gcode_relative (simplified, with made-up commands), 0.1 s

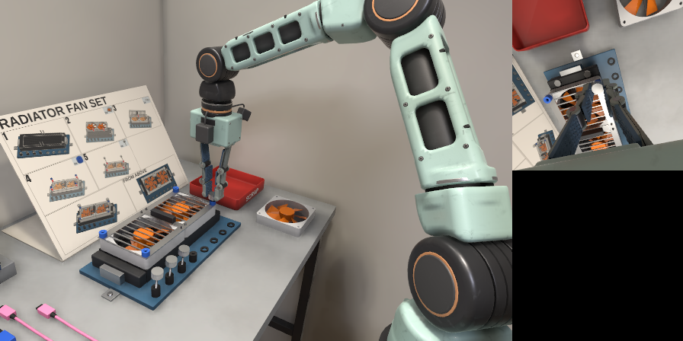R 547 -124 106, 0 -1 -100, -99 -13 0, 19. Base. Camera 54 441 505, 51 -75 -42, -80 -59 9

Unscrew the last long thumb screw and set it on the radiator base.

G91 G1 X0.0 Y0.0 Z0.0 A0.0 B0.0 C12.4 S11.5
